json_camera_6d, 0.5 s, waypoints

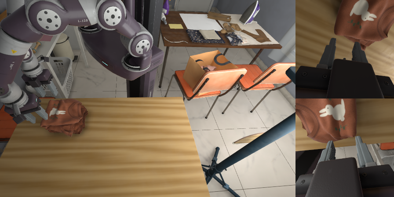R -474 -26 732, 1 68 74, -100 8 -6, 47. L -462 81 648, 0 57 82, 94 -28 20, 38. Base. Camera 1528, 8 -62 -78
{"right": {"position": [-0.474, -0.026, 0.732], "rotation": [0.099, 0.731, -0.675, -0.995, 0.082, -0.057], "gripper": 0.047}, "left": {"position": [-0.462, 0.081, 0.648], "rotation": [-0.346, -0.768, 0.539, 0.938, -0.283, 0.198], "gripper": 0.038}, "base": [0.000, 0.000, 0.000]}

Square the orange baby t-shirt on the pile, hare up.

{"right": {"position": [-0.450, -0.048, 0.717], "rotation": [0.088, 0.750, -0.655, -0.996, 0.055, -0.071], "gripper": 0.053}, "left": {"position": [-0.435, 0.079, 0.630], "rotation": [-0.651, -0.611, 0.451, 0.759, -0.508, 0.408], "gripper": 0.038}, "base": [0.000, 0.000, 0.000]}
